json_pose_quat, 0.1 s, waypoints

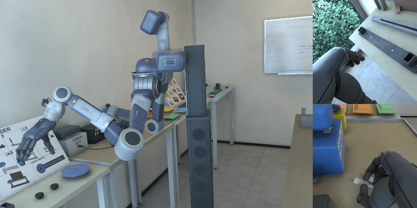R 444 -494 37, 41 -35 -84, -65 -76 0, 0, tips 18 34 106, 19 56 108, 6 44 65, -10 40 59, -22 41 53. L 444 511 242, 7 0 -100, -58 -81 -4, 96, tips 15 12 123, 21 -106 124, 4 -106 125, -13 -107 122, -28 -104 102. Base. Camera -167 1441 610, 17 -96 -20, -98 -16 -7
{"right": {"position": [0.444, -0.494, 0.037], "rotation": [0.099, 0.900, -0.332, 0.265], "gripper": 0.000, "thumb": [0.018, 0.034, 0.106], "index": [0.019, 0.056, 0.108], "middle": [0.006, 0.044, 0.065], "ring": [-0.010, 0.040, 0.059], "little": [-0.022, 0.041, 0.053]}, "left": {"position": [0.444, 0.511, 0.242], "rotation": [0.008, -0.952, 0.306, -0.032], "gripper": 0.096, "thumb": [0.015, 0.012, 0.123], "index": [0.021, -0.106, 0.124], "middle": [0.004, -0.106, 0.125], "ring": [-0.013, -0.107, 0.122], "little": [-0.028, -0.104, 0.102]}, "base": [0.000, 0.000, 0.000]}

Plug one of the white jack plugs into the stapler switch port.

{"right": {"position": [0.413, -0.550, 0.077], "rotation": [0.075, 0.928, -0.251, 0.266], "thumb": [0.018, 0.037, 0.105], "index": [0.019, 0.053, 0.107], "middle": [0.006, 0.044, 0.067], "ring": [-0.010, 0.041, 0.060], "little": [-0.021, 0.041, 0.052]}, "left": {"position": [0.444, 0.510, 0.242], "rotation": [0.009, -0.952, 0.306, -0.033]}}
